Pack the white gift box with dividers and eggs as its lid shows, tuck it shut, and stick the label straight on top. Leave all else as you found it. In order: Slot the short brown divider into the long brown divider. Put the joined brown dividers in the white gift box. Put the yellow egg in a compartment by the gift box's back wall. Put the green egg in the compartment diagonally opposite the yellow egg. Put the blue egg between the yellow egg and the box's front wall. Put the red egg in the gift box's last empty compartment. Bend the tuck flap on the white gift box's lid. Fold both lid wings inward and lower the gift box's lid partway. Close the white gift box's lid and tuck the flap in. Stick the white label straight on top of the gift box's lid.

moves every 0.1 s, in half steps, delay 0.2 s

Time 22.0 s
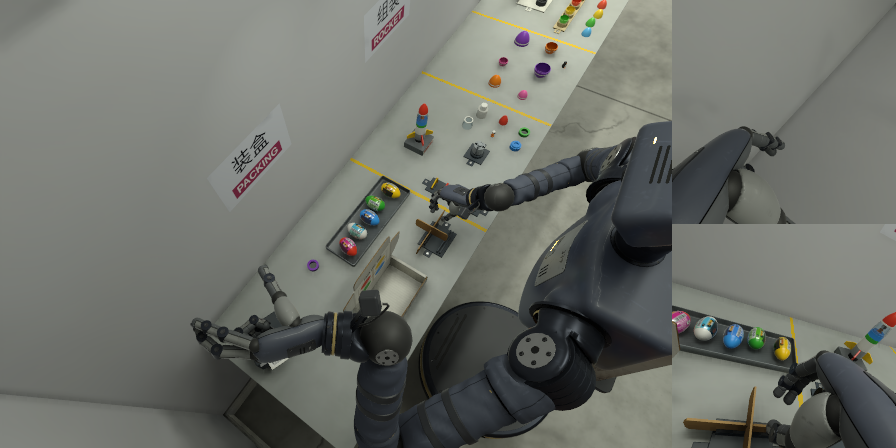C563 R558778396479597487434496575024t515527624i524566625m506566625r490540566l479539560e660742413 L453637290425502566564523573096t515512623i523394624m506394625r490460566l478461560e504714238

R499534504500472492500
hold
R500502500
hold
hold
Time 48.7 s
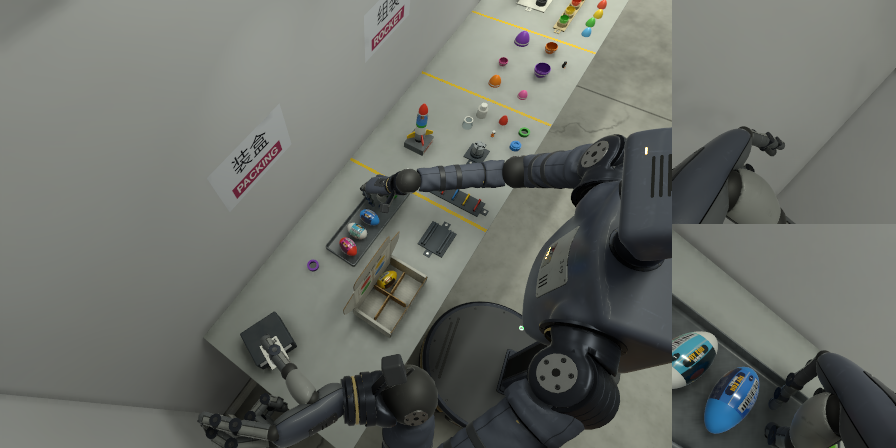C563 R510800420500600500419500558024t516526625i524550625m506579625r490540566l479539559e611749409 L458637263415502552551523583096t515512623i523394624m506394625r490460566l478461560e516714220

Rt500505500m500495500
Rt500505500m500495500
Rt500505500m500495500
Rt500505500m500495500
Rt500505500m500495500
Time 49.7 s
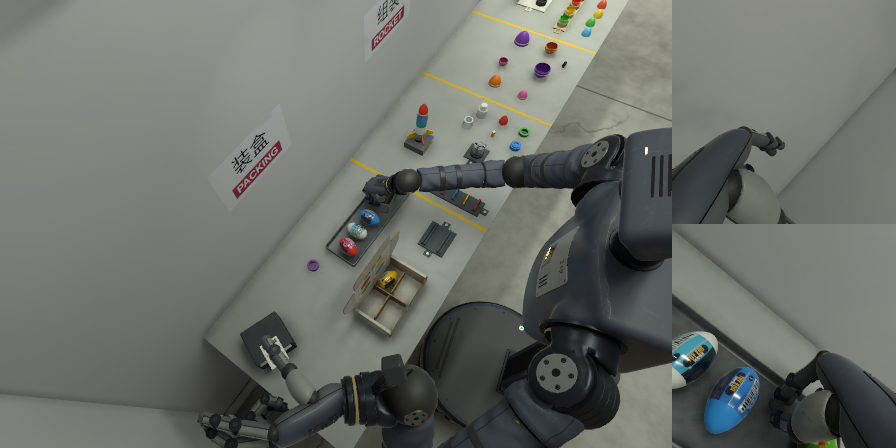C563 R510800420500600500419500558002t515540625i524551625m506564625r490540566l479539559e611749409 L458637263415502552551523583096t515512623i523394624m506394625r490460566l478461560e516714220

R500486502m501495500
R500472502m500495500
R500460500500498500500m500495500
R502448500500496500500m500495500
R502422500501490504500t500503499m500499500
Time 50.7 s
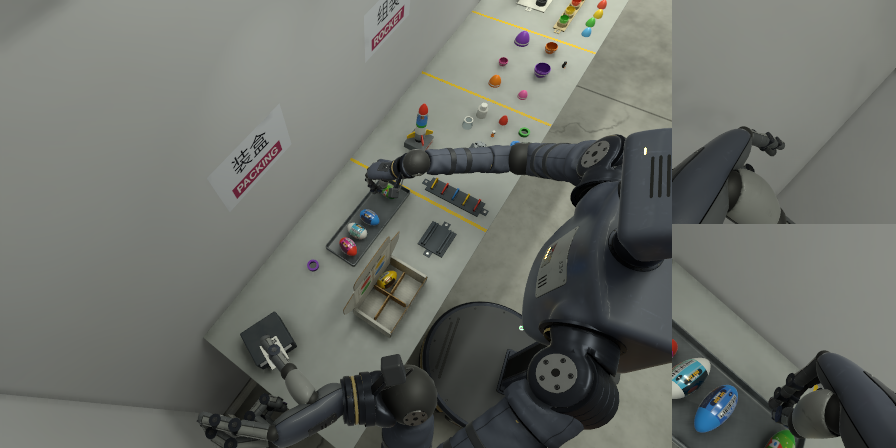C563 R515774417495600501411495546000t515543624i524551626m507553625r490540564l479539558e620743419 L458638263415502552551523583096t515512623i523394624m506394625r490460566l478461560e516714220

R600498422500468510500r500501498e611476514
R595502415502468510500e604474509
R585504407502466510500
R571502400502466512500
R543502391502466512500
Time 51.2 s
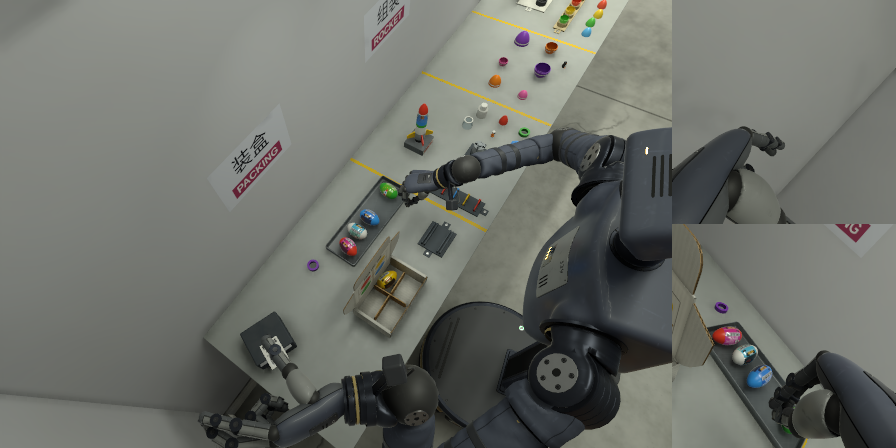C563 R540770397484599502403484518000t515543625i524551626m507553625r490541561l479540555e648736422 L458637263415502552551523583096t515512623i523394624m506394625r490460566l478461560e516714220

R513502383502466510500
R480504384502466510500
R457504388502466512500
R443504393502466512500
R436504397502468512500
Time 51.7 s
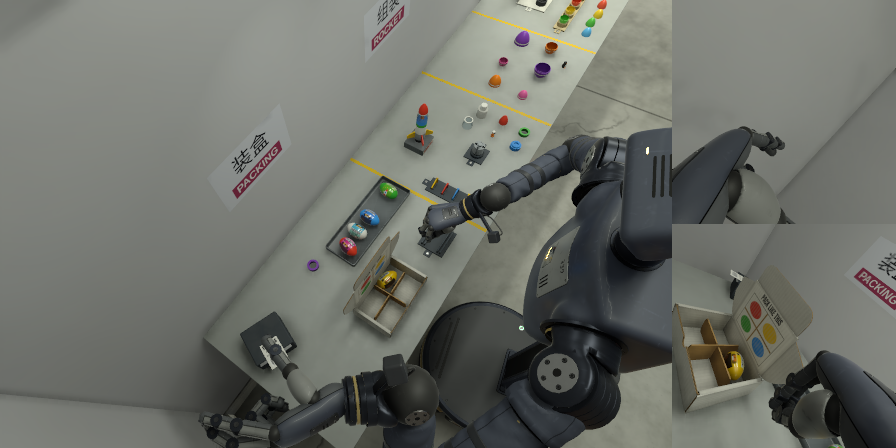C563 R545771366474596498405474486000t515543625i524551626m507553625r490541561l479540555e645745413 L458637262415502552551523583096t515512623i523394624m506394625r490460566l478461560e516714220

R431504400502470510500
R429502402502472510500
R427504403502474510500e401518457
R430510406502476508500e407510456
R444526428501482506500e435506462
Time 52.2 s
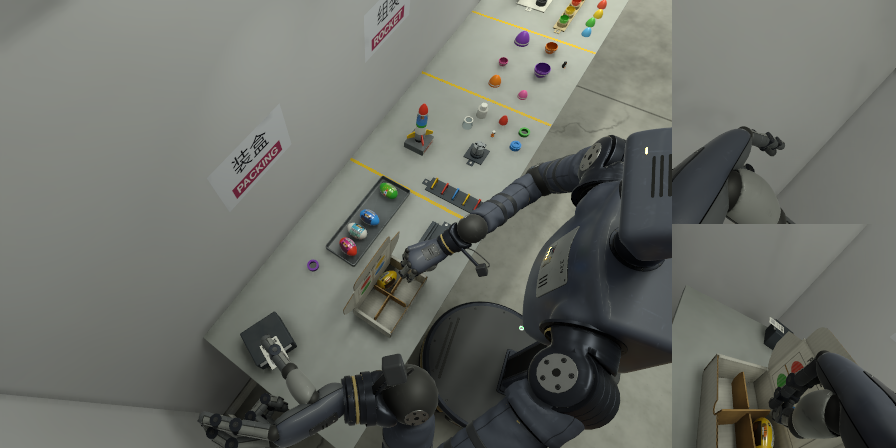C563 R526771337466594492416465459000t515543625i524551626m507553625r490541561l479540555e620755401 L458637263415502552551523583096t515512623i523394624m506394625r490460566l478461560e516714220

R464542452501488504500e466506472
R483532479e487504486
hold
R500502502
hold
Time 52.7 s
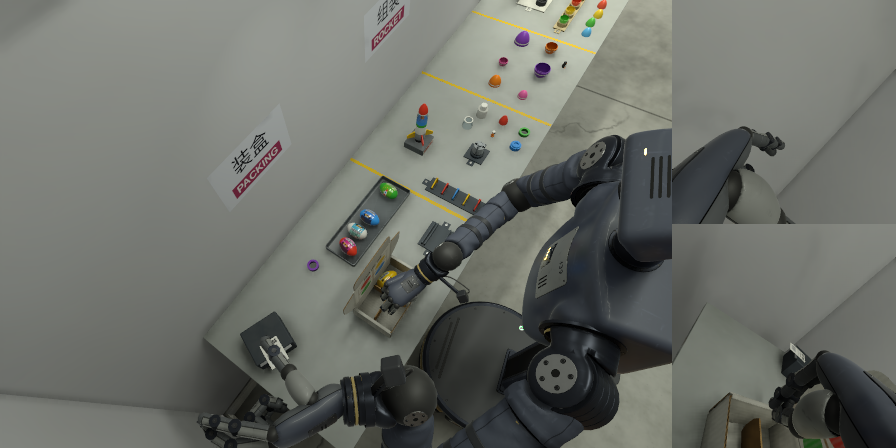C563 R515778322463592489423463448000t515543625i524551626m507553625r490541561l479540555e610756394 L458637262415502552551523583096t515512623i523394624m506394625r490460566l478461560e516714220

R503500505m499500499
R522498530t501497500i501505501m500506500r500500501l500500501
R547496558502500498500t500482501i502517501m500517501r500499503l501499502
R563494581505498495500t501477501i502527501m500522501r500499505l501498503
R572494593507498493500t500475500i500518500m500519500r500499503l500499503
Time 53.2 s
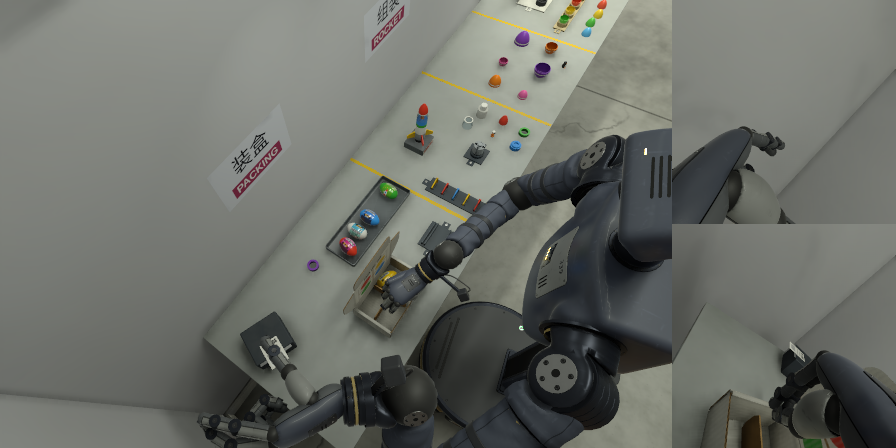C563 R519778327463592489423463448000t515542624i524554626m506557625r490541561l478540556e615754400 L458638262415502552551522583096t515512623i523394624m506394625r490460566l478461560e516714220

R571496600506498491500i498513499r500500502
R566496603506498491500
R558494606506496491500i499504499m500502500l500500501
R551494610508496490500
R538496615508498490500
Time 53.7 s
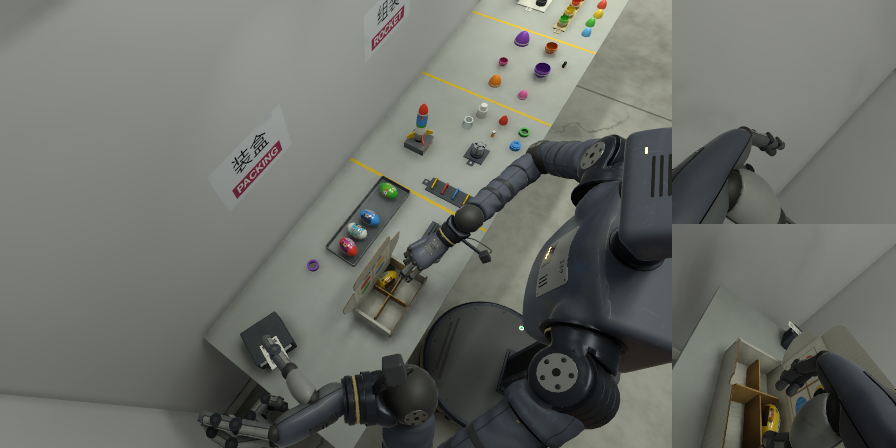C563 R538777354470595494421472445049t515515625i524578626m506579625r490540565l478539559e633737424 L458637262415502552551523583096t515512623i523394624m506394625r490460566l478461560e516714220

R526498617508498488500
R508498621508498488500
R490498620508498490500
R471498616508498490500
R455498611508498490500
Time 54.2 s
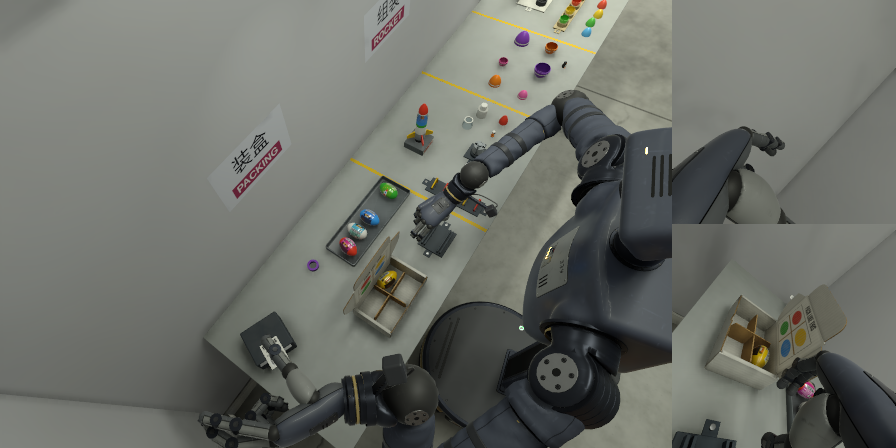C563 R545776386479598501421484441050t515514625i524579625m506579625r490540566l478539560e641713439 L458637263415502552551523583096t515512623i523394624m506394625r490460566l478461560e516714220

R444500607508496490500
R438502605506496491500
R436504605507498493500
R440512598507498493500
R456536572
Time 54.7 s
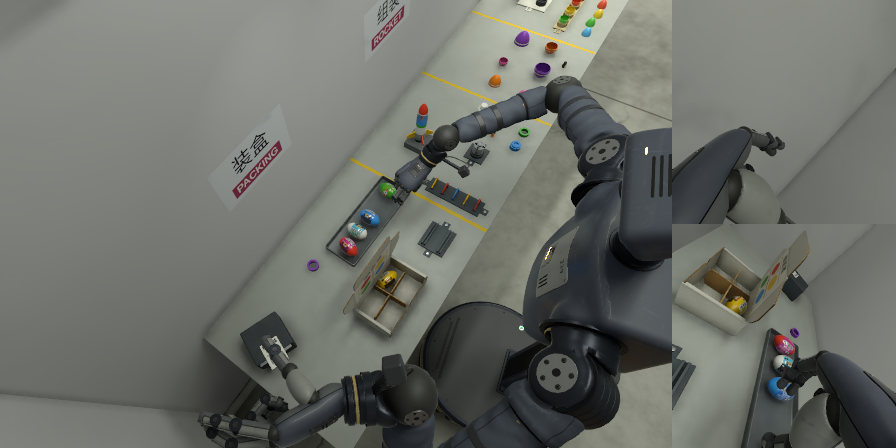C563 R531776417488599507421495438050t515514625i524579625m506579625r490540566l478539560e629711441 L458637263415502552551523583096t515512623i523394624m506394625r490460566l478461560e516714220

R474554544504500497500
R490542520
hold
hold
hold
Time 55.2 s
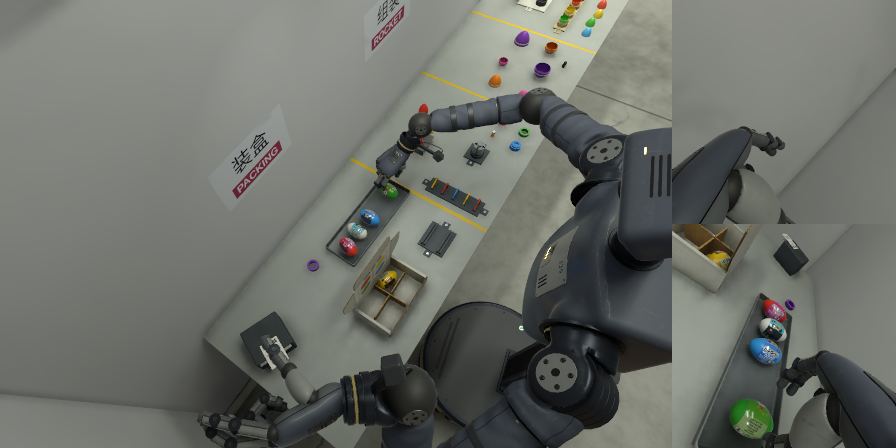C563 R523785431491599510422499438050t515514625i524579625m506579625r490540566l478539560e620717438 L458637263415502552551523583096t515512623i523394624m506394625r490460566l478461560e516714220

R502528500500496500500
R502554502500492500500
R500556502500494500500
R498546502500496500500e485516489
R498536500
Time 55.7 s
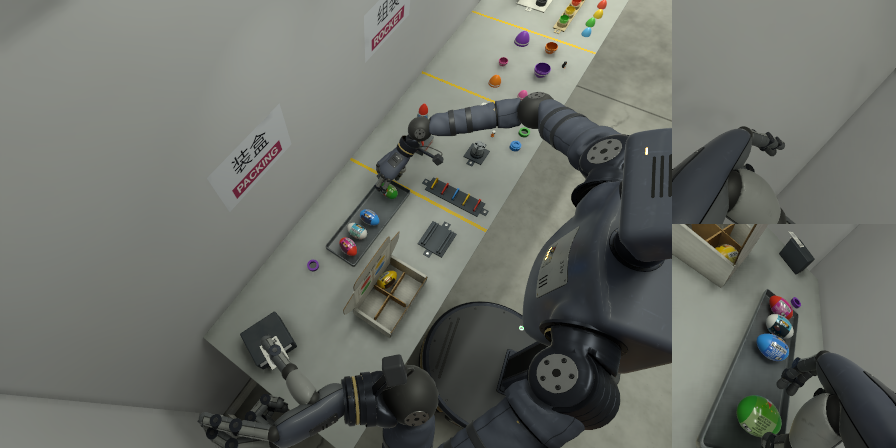C563 R523792431491599510424500435050t515514625i524579625m506579625r490540566l478539560e618721436 L458637263415502552551523583096t515512623i523394624m506394625r490460566l478461560e516714220

R498528500
R500516500
hold
hold
hold
